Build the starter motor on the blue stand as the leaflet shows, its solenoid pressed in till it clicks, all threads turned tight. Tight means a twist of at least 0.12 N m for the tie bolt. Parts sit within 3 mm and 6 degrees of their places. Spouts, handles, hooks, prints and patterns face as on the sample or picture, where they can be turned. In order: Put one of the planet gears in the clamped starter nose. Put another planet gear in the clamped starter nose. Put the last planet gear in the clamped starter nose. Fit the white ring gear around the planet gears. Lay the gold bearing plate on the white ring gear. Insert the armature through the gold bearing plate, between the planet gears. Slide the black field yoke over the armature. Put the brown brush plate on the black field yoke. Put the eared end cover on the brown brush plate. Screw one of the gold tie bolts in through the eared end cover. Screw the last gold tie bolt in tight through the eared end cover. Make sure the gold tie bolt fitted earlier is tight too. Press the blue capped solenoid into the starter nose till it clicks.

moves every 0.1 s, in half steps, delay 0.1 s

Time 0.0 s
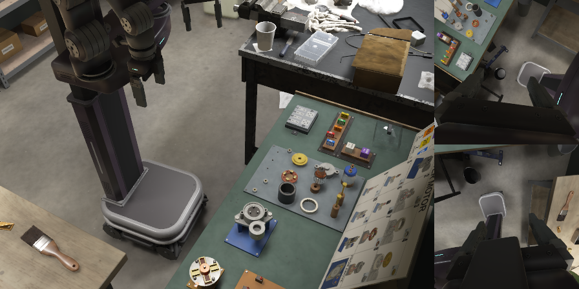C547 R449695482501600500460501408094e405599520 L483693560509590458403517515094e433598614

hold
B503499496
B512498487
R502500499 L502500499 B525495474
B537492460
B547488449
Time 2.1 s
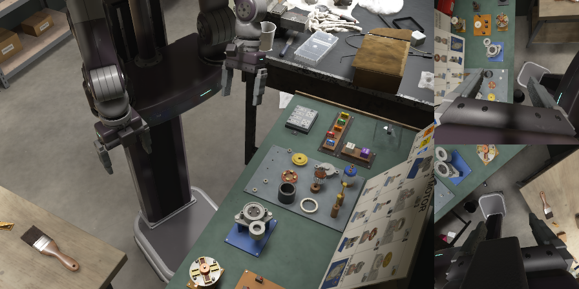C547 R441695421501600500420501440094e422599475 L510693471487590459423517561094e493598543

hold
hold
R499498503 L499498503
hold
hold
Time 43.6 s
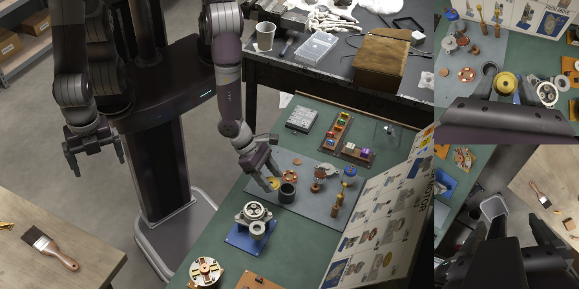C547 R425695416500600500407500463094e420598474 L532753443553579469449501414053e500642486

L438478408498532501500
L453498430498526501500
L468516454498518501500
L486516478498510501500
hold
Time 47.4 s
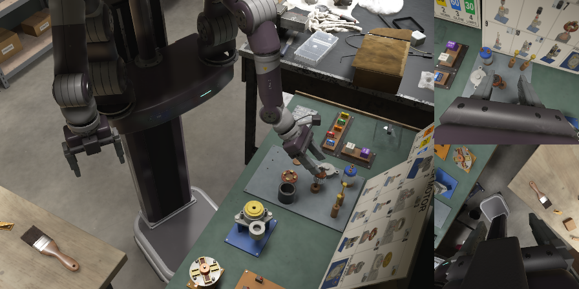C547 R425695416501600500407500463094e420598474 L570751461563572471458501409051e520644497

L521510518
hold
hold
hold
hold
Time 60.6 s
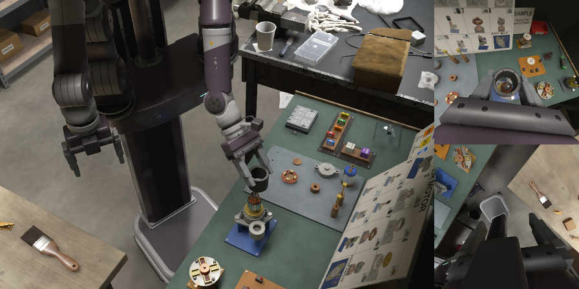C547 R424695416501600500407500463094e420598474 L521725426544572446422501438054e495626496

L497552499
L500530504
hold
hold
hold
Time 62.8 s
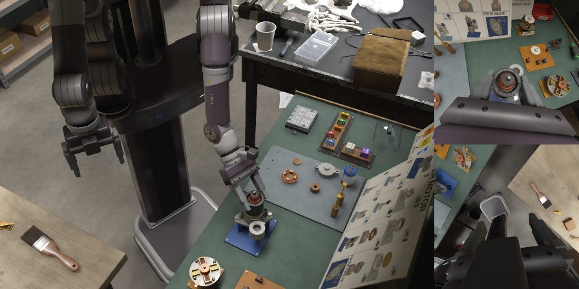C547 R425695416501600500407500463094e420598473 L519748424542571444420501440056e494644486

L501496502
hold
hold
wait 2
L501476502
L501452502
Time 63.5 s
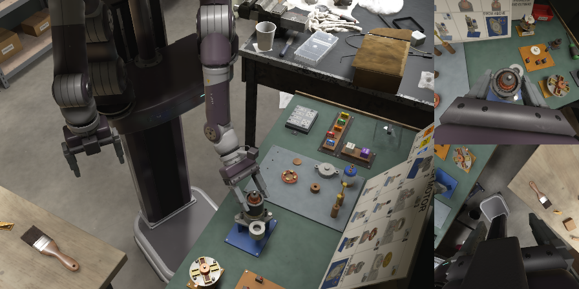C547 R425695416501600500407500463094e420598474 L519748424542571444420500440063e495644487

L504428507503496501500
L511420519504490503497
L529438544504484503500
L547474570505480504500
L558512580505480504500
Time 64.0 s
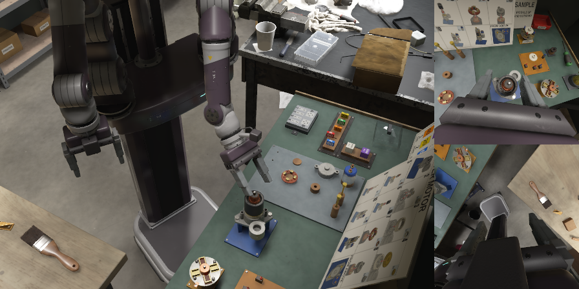C547 R424695416501600500407501463094e420598473 L521732428544572447423500436060e495630494

L560540584504482503497
L559556582504482503500
L555558579504484503500
L555558579504486503500e533534502
L553560580504486503496
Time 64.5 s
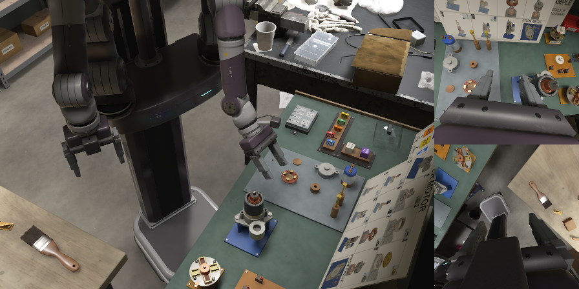C547 R425695416501600500407501463094e420598473 L536742448549576457434500425057e502634499

L551562577504484503500
L549568573504484503500
L545576564504484503500
L536578553502486504500
L523570538501488502500e535560476
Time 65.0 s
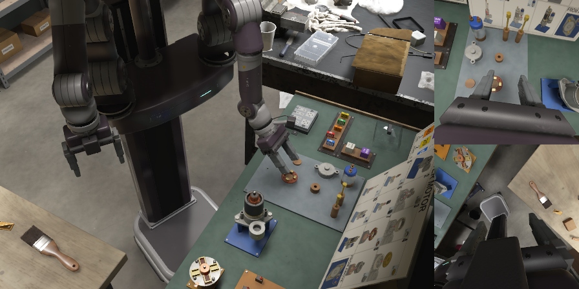C547 R425695416501600500407500463094e420599474 L549759467552578466445500417053e513646500

L511554519
L502530508502496499500
L499510503
hold
hold
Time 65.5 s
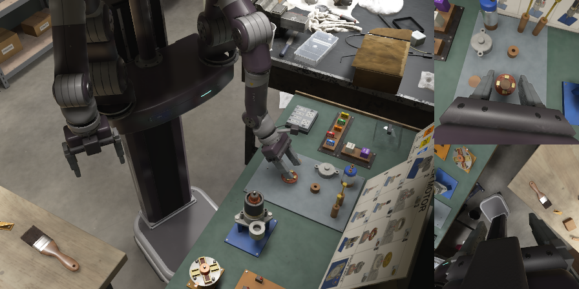C547 R425695416501600500407500463094e420598474 L552771472553579470450501413053e518656496

hold
hold
hold
L500498500
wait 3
L498512501
L496522500501498502500
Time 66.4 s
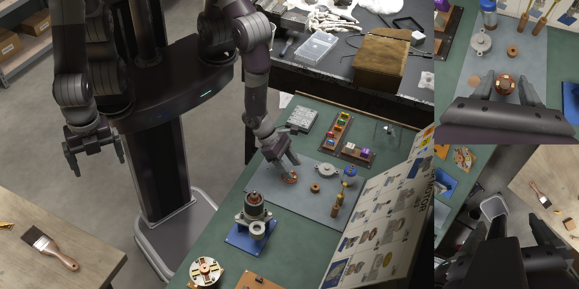C547 R425695416501600500407500463094e420598474 L552771472553579470450501413053e518656496

L497524499
L500518500
L499510503
hold
hold
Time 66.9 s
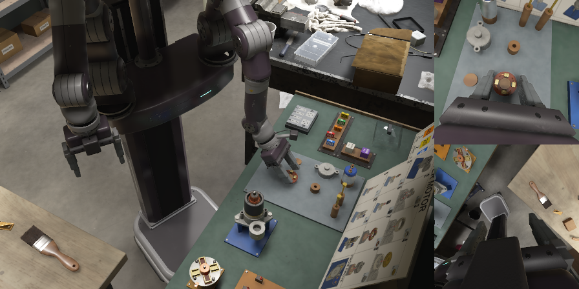C547 R425695416501600500407500463094e420598474 L552776471553580471451501413053e518661494

L499498503498500501487
hold
hold
hold
L500500500499500498495
hold
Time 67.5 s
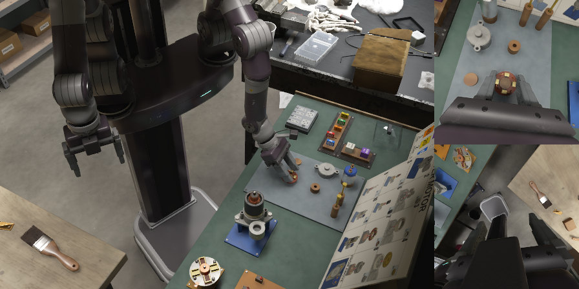C547 R425695416501600500407500463094e420598474 L552776471553580471451500413043e518661494

L498500501500500500500
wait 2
L496480497
L491458487
L477438467
L463430450
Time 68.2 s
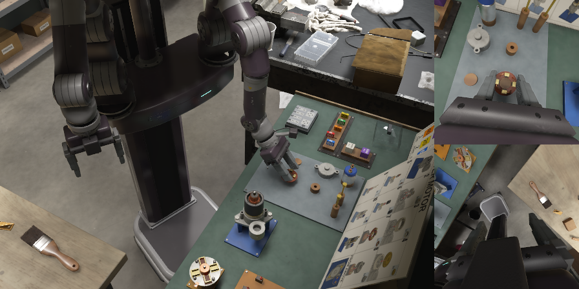C547 R425695416500600500407500463094e420598474 L551772470553579470451500413043e517657494

L456426440
L454428436
L454428434
L454426434
L456428437
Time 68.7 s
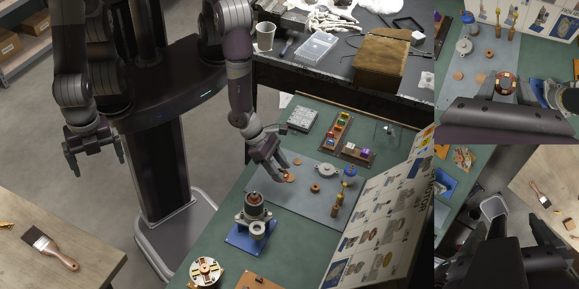C547 R425695416500600500407500463094e420598474 L540753455553579471451501413043e505641491

L455426436
L454428436
L455428438
L456428437
L456434437
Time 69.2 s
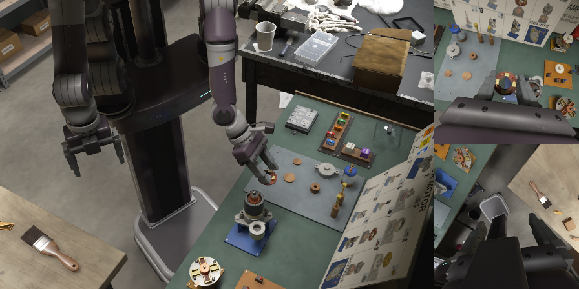C547 R425695416500600500407500463094e420598474 L528735438553579471451501413043e496628488

L461472446
L469512456
L483538473
L495542491
L501528502
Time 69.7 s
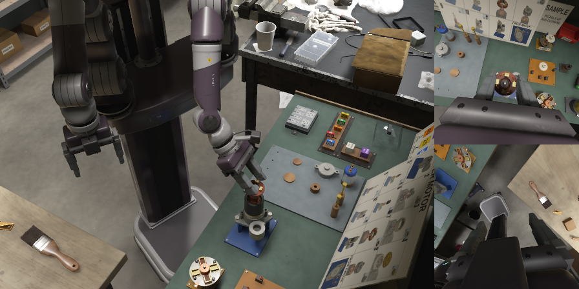C547 R424695416501600500407500463094e420598474 L519731425554579471451501413043e491629483

L501510506
hold
hold
hold
hold
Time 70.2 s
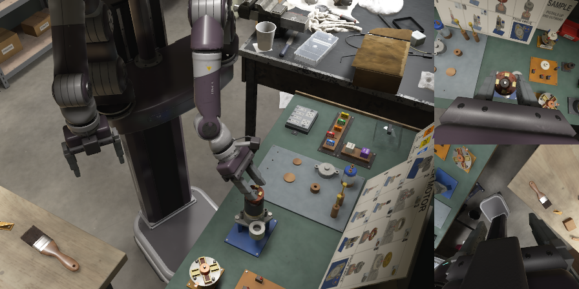C547 R425695416501600500407500463094e420598474 L519735425553579471451501413043e491632481

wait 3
L502498504
L502500504
L502502504
L502506504
L502508504
L502508504
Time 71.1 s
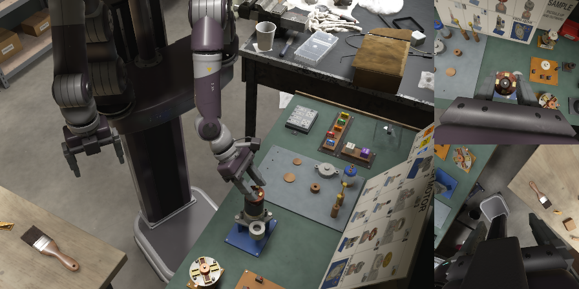C547 R425695416501600500407500463094e420598474 L520736425553579471451501413043e491632481

L502508504
L500508504
L500512504
L502514504
L502514504
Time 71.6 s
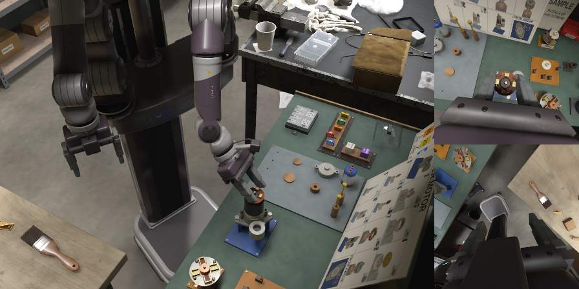C547 R424695416501600500407500463094e420598474 L520737425554579470451501413043e491634480

L502512504
L501512502
L501514502
hold
L502508504
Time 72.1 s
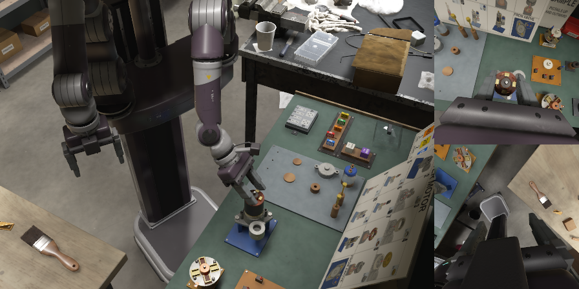C547 R424695416501600500407500463094e420598474 L520740425554579470451501413043e491636479

hold
hold
L502504504500500500510
L502500504500500500508
hold
hold
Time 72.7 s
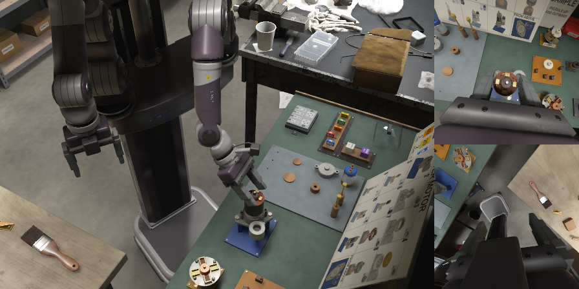C547 R425695416501600500407500463094e420599474 L520740425554579470451501413051e491636479

hold
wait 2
L502478504
L507460508501500502500
L524456523503504505500
L544466542505510509503
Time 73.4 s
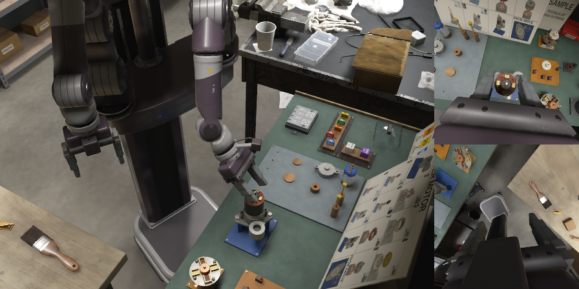C547 R424695416501600500407501463094e420598474 L521735426553580471450501413051e491633481

L560490556508516514500
L572514565512520518503
L576532568511522517500
L579540569509522513503
L578540571508522510500
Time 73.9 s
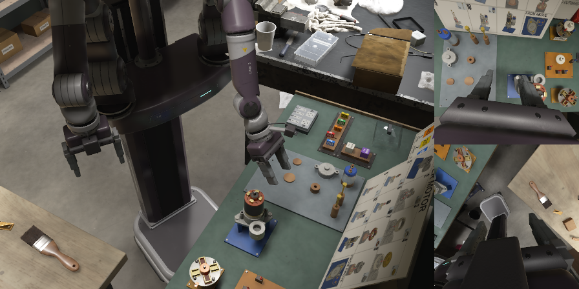C547 R425695416501600500407501464094e420598474 L538737440537588470437500423060e506625490

L580538570505522504504
L580538570502522499500
L576536568498520496503
L562528555497516495500
L545520541495510496500
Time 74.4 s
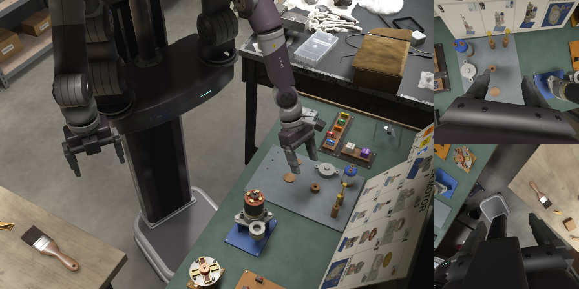C547 R425695416501600500407501463094e420598474 L558748458528590465423499436067e519636506

Re502500499 L538516532495508496500e501540538
L534516529495510496500e513524523
L534518529494510494500e526516513
L542522531491512491500e534518511
Re501500502 L548524533490514490500e536526516
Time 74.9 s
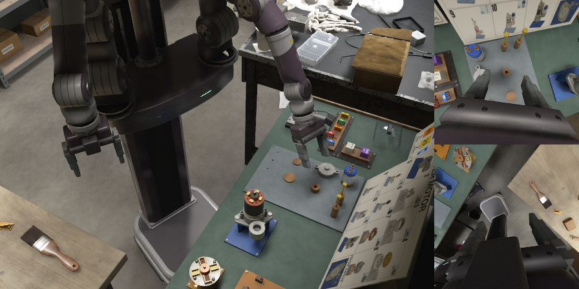C547 R425695416501600500407501463094e420599474 L568753465527587458417499444067e521645515

L548528537488514491500e538532520
Re499502503 L547544540489514492500e549546519
Re500500500 L549558539489512492500e562556516
Re501496497 L536560528493508495500e554554507
Re501496497 L519554517e537546500
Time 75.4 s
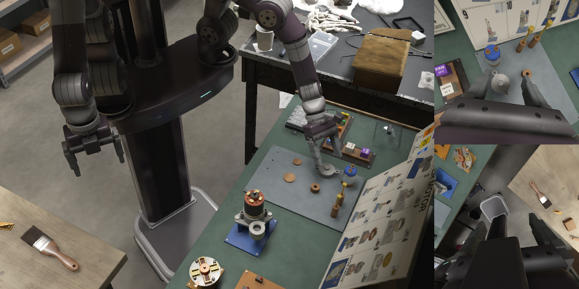C547 R425695416501600500407501463094e420599474 L580764474527580446411499454067e534655519

L504532507e519524497
L498508501501500497500e505508497
Le497500499
hold
L498500501
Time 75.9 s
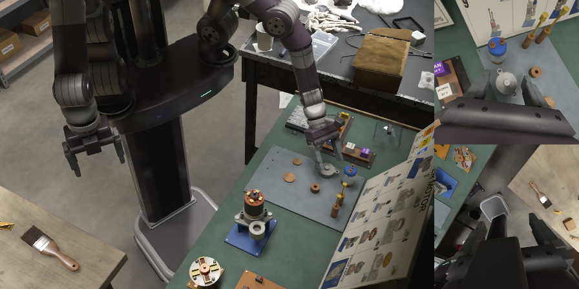C547 R425695416501600500407500463094e420598473 L582770476527579446411500455067e540661519

L496510497
L493522495e506516490
L493530495499500498500
L497530499
L498526501
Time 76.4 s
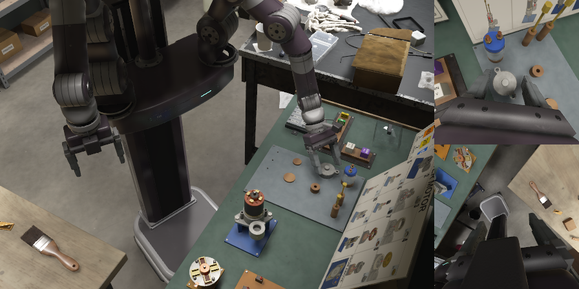C547 R425695416501600500407500463094e420598474 L581775475528579445411500455067e540664518

L499518503
hold
hold
L498498501
L498498501500500500483
hold
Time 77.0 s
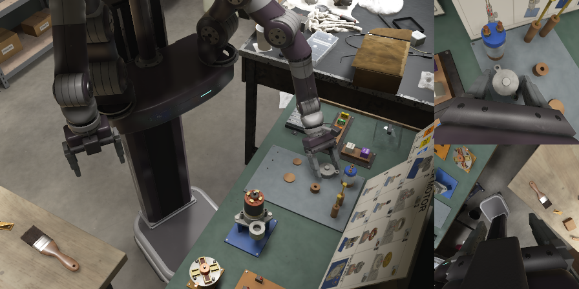C547 R425695416501600500407500463094e420598474 L581778475528579445411500454067e541668518

hold
L498498501500500500494
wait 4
L498498501
hold
hold
Re502500499 L490478494502498499500e495478491
Re502500499 L478460485504496503500e486454483
Re500500500 L459446470510492506500e464438472
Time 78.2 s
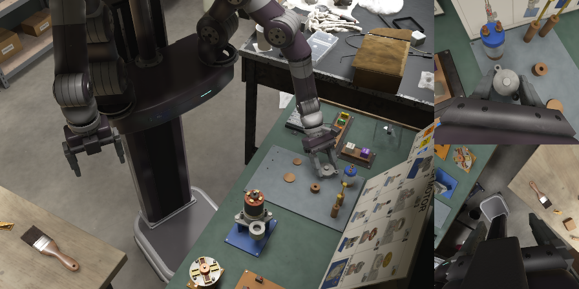C547 R425695416500600500407500464094e420598473 L580777474528579446411500454054e540667517

L440440458514488508500
L428438448515484510500
L424440446513486511500
L423440444512486509500
L423438444509486509500
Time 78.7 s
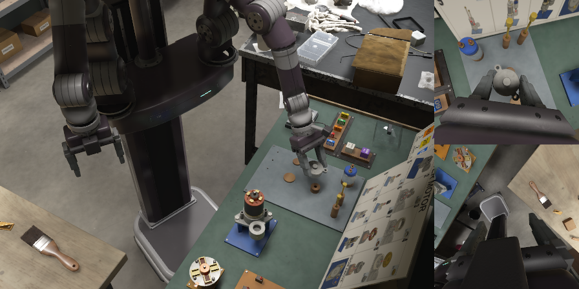C547 R425695416500600500407500463094e420598473 L566762464528587459417501444054e526651510

L423440444507486508500e436468496
L423440444503486505500e448470492
L427440442502486504500e454468487
Re501498497 L427438442501486502500e462462480
Re500502500 L427440442497488499500e464462476
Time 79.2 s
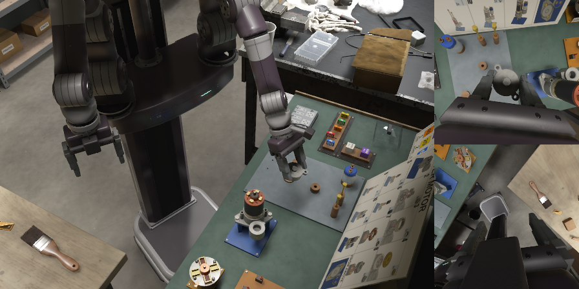C547 R425695416500600500407500463094e420598473 L547747449529590467425501434054e510643509

L427440442495488498500e465468478
Re499498498 L429438441493486495500e462472477
L431440440491484491500e462484480
L431456440489482488500
L434474443487482484500
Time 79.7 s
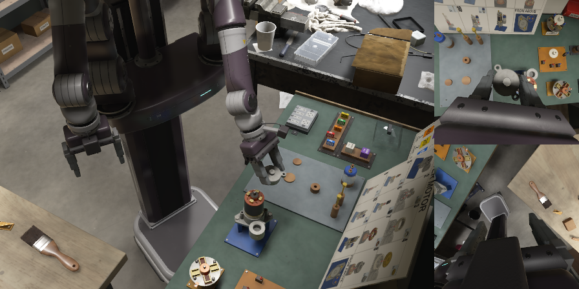C547 R425695416500600500407500463094e420598473 L529731434537587468434501425054e500635504

L455504459487486484500
L477528479489490488500
L493524495
L499510503
hold
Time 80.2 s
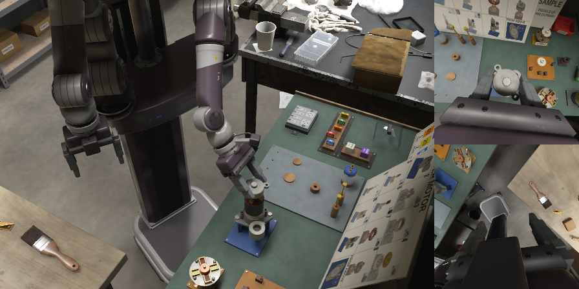C547 R424695416501600500407500463094e420599474 L519732424551579466443501418054e492643498

hold
hold
hold
L502500504
hold
hold
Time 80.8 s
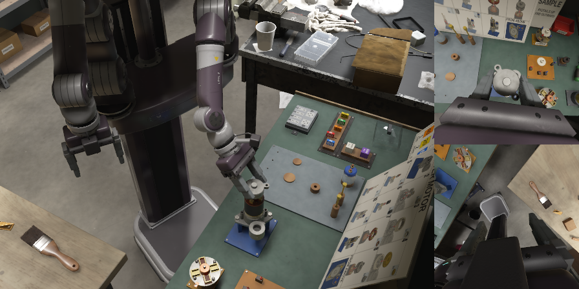C547 R425695416501600500407500463094e420599474 L519733424550579466443501418054e493643499

L502498504
hold
L501498502
L501498502
L502500504
L503504505500498500500
L502506504
L501508502
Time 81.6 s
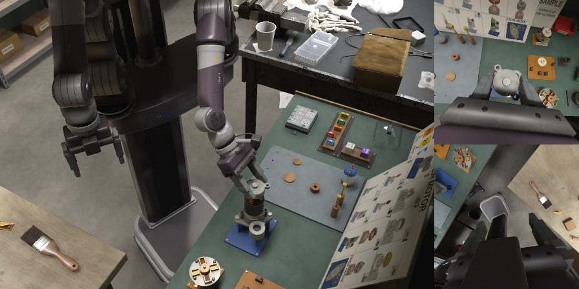C547 R425695416501600500407500463094e420599474 L519733425550579466443501418054e493644498

L499508503
L499508503
L501510502
L501510502
L502508504e501500493
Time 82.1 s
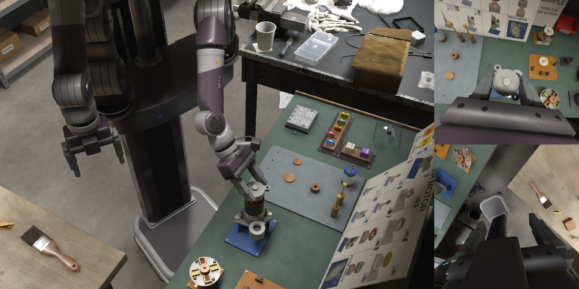C547 R425695416501600500407500463094e420599474 L519736425551579466443501418054e493645497

Re500496496 L499508503e500496491
Re499500498 L499508503e499498489
L499510503e500504496
L501508502e501506497
L501508502e500506496
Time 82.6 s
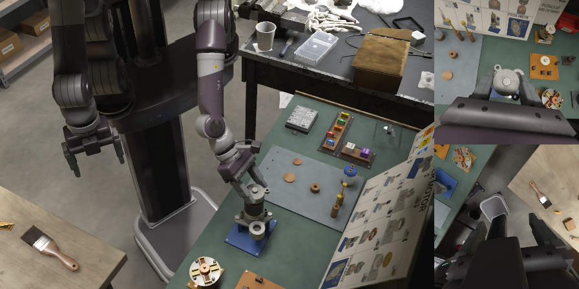C547 R425695416501600500407500463094e420598473 L519739425551579466443501418054e493646495

L502508504e500504496
L500508504
hold
hold
hold
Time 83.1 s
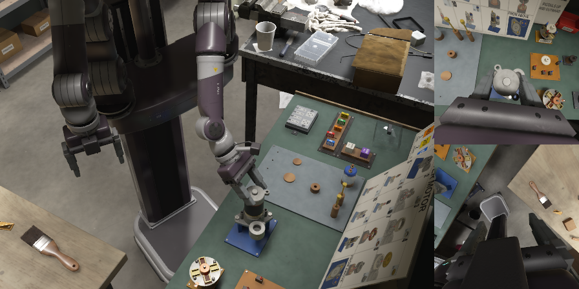C547 R424695416501600500407500463094e420598473 L519740425551579466443501418054e492647495

L502502504500500500510
L502500504500500500509
hold
hold
hold
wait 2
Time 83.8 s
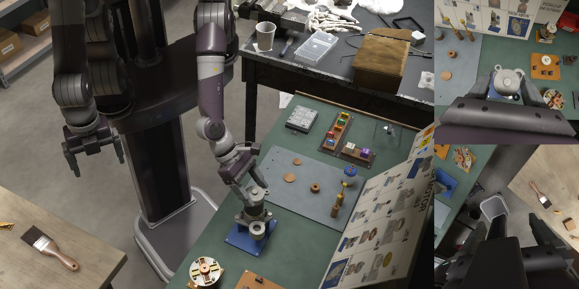C547 R425695416501600500407500463094e420598474 L520740425551579466443501418063e492647495

R501494502 L499494503
R501484502e500486500 L499484503e500484500
R500470504e500470500 L501470502e502470499
R500456504e500458500 L501456502e502458499
R500446504e500454504 L501446502e501450502
R501442502e500454504 L499442503e502446504
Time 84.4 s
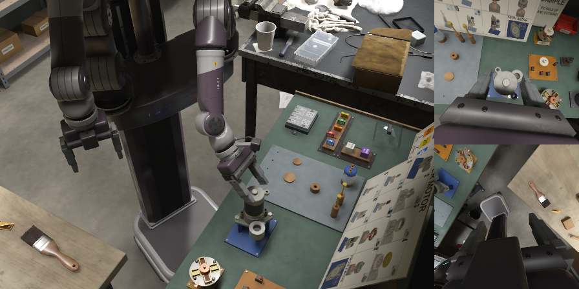C547 R425689416501600500407500463094e420593474 L520735425551579466443501418063e492641495

R501450502e501454502 L499450503e501452502
R502454504e500456500 L500456504e501456502
R500456504e500456500 L501456502e502456499
R499456503e500456500 L501456502e502456499
R499456503e499456498 L501456502e500456500
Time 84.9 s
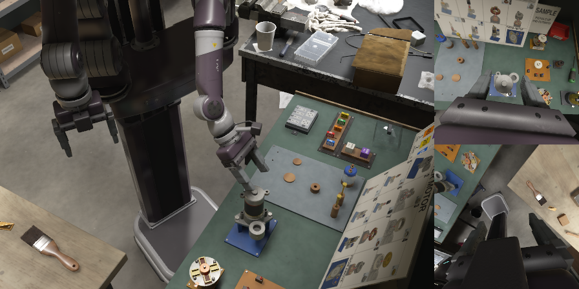C547 R425676416501600500407500463094e420581475 L519722425551579466443501418063e492628495

R501454502e499456498 L501454502e501456502
R502456504e501456497 L501456502e500456500
R502468504e501456493 L500468504e501464497
R500482504e501472493 L500484504
R499494503
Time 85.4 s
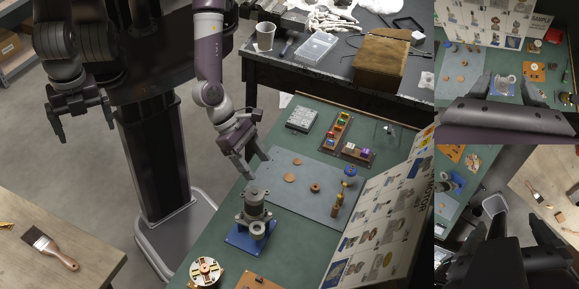C547 R425666416501600500407500463094e420570474 L519711425551579466443501418063e492618495

L501498502
hold
hold
L511496508503490505500
L520496512507480512500
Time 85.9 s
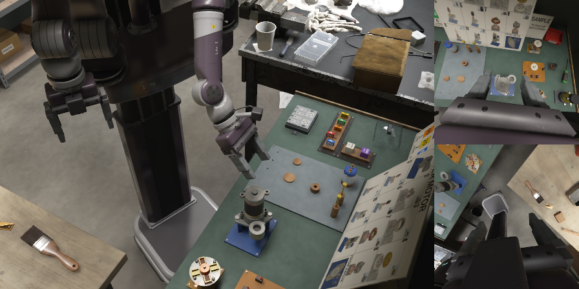C547 R424665416501600500407500464094e420569473 L519711425551579466443501418063e492617495

L528504517508466518500
L531512519508456523500
L531516519508446527500
R502498504 L531518519507440530494
L535524522503434530500
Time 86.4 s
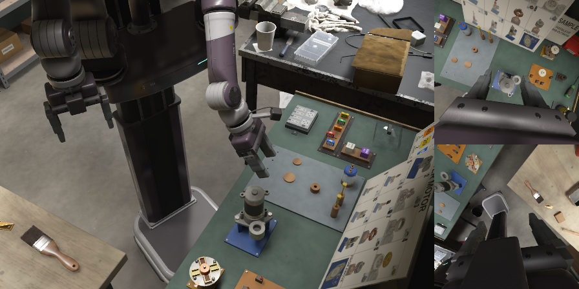C547 R424665416501600500407500463094e420569474 L526713428544589488473500404063e498616488

L542530523499426530494
L552534524495420528500
Re500502500 L562540525491412525494e568526479
L568542524490410519500e567526484
L571542525489408513494e568528487
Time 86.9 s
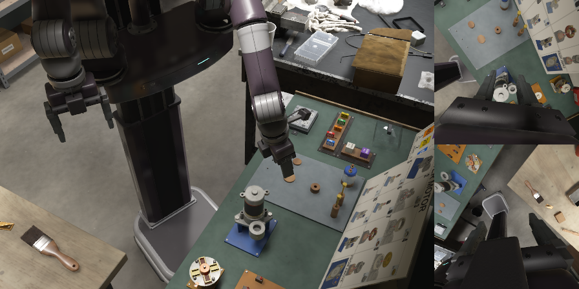C547 R425665416501600500407501463094e420569474 L538721433520598508541500409045e512621481

L570540523490408508500e562534496
L570542523491408505493e559540499
L571544525494408501500e557542500
L572540522496408500494e557542500
L572542522497408499500e556544501
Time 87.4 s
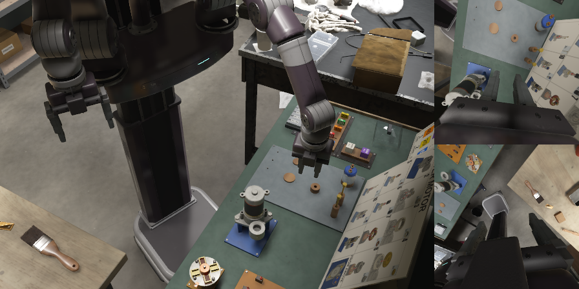C547 R425665416501600500407500463094e420569474 L557733439503599511596500472032e529631479

L572542522496406497500e556546506
L570540519495406496500e550540509
L562536518494408497500
L556532515492410493500
L548532512491414491497
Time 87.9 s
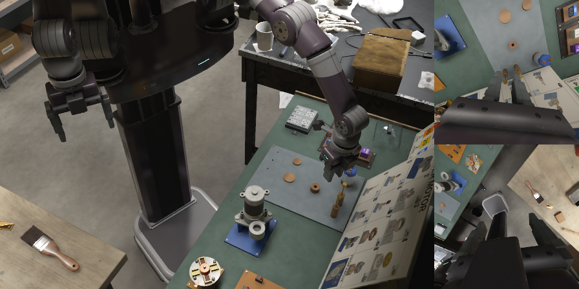C547 R425665416501600500407500463094e420569474 L575744444496600507584499554026e543643481

L542532511493438492497
L535532510494464494500
L522520506498484496500
L508506502
hold
